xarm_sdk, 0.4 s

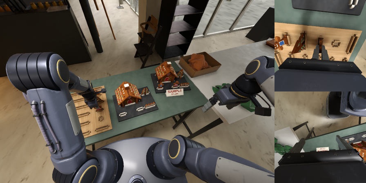R 215 -394 1119, 0 0 -100, 0 100 0, 110. L 427 236 876, 0 0 -100, -98 -21 0, 8. Base. Camera 45 -9 1537, 59 -7 -81, -12 -99 0
right.set_servo_cartesian([214.8, -393.8, 1118.8, 179.9, -0.1, 180.0])
right.set_gripper_position(850)
left.set_servo_cartesian([426.9, 235.6, 875.7, -179.8, 0.0, -78.0])
left.set_gripper_position(59)
base.move(0.0, 0.0, 0.0)

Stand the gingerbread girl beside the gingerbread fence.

left.set_servo_cartesian([427.1, 235.5, 905.6, -179.8, 0.0, -78.0])
left.set_gripper_position(3)
base.move(0.1, -0.3, 0.0)
